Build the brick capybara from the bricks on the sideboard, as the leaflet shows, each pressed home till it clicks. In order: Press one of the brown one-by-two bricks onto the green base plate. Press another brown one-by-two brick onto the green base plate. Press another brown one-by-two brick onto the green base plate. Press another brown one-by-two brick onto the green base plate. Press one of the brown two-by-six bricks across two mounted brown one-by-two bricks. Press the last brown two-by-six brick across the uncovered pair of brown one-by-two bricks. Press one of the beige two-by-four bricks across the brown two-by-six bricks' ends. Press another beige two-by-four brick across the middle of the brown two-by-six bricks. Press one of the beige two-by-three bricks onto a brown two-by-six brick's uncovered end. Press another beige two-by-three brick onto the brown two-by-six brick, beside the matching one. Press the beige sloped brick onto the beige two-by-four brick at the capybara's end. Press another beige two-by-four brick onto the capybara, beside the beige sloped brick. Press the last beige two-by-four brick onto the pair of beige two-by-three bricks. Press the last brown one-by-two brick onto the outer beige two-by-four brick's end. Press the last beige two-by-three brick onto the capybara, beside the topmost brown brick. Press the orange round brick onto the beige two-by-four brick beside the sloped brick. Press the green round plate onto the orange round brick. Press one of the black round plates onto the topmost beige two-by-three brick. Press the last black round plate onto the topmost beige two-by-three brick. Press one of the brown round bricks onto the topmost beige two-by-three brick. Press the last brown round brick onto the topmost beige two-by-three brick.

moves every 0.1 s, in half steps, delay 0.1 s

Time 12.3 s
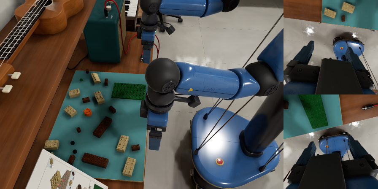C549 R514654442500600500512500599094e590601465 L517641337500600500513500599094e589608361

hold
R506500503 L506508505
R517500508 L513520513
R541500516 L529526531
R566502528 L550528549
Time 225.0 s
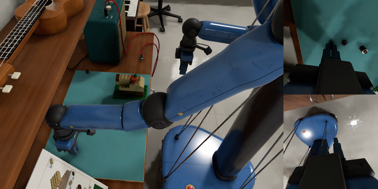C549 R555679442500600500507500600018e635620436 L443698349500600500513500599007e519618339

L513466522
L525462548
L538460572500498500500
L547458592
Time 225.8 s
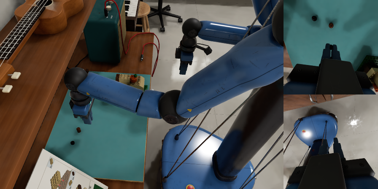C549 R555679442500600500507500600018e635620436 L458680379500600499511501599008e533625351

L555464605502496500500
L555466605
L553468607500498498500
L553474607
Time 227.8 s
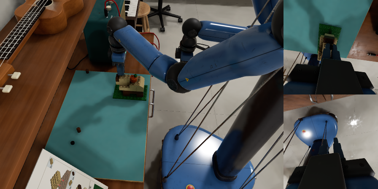C549 R555679442500600500507500600018e635620436 L484672431500600500508500600007e538619372

hold
hold
L502504498
L504504499
hold
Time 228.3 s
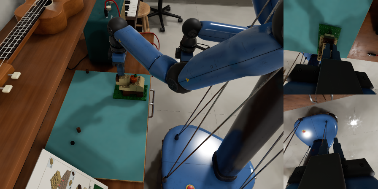C549 R555679442500600500507500600018e635620436 L484672431500600500508500600007e538619372

hold
hold
L502506498
L502512498
L500512500
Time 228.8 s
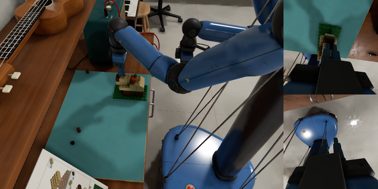C549 R555679442500600500507500600018e635620436 L484672431500600500508500600007e538620372

L500512500
hold
hold
L500506498
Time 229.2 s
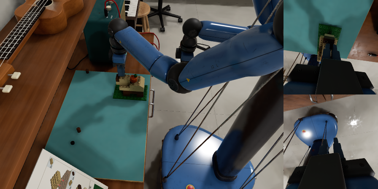C549 R556679442499600500507500600018e635620436 L484673431500600500508500600007e538619372

L500502498
L500500498
hold
hold
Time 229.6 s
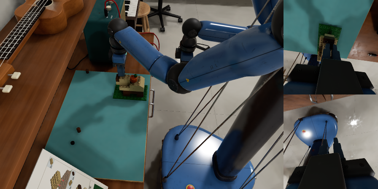C549 R555679442500600500507500600018e635620436 L484673431500600500508500600007e538620372

L500500500500500500510
hold
L500498500
hold
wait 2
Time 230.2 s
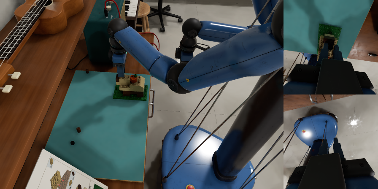C549 R555679442500600500507500600018e635620436 L484673431500600500508500600017e538620372

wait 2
L500492500500500500495
L500484498
L493478491
L485480476
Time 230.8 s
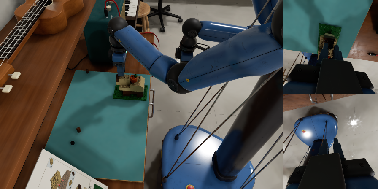C549 R555679442500600500507500600018e635620436 L484671431500600500508500600017e538620372

L469490449
L453502424500502500500
L439516406
L433528393498502500500
